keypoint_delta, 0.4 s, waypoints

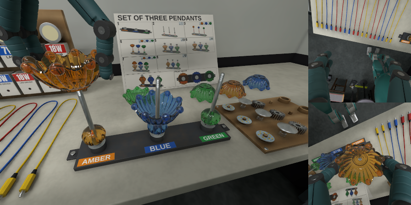R -118 57 183, 0 100 -1, -99 0 11, 78, tips 0 -51 145, 12 44 146, -12 44 146. L -424 -51 13, 0 100 0, 93 0 37, 126, tips 0 75 145, 12 -74 147, -12 -74 147. Base. Head -18 32. Camera 241, 0 53 85, 100 0 0

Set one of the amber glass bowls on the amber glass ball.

R500538499478501475522501526t500514500i500487499m500487499 L500500500 B500500500
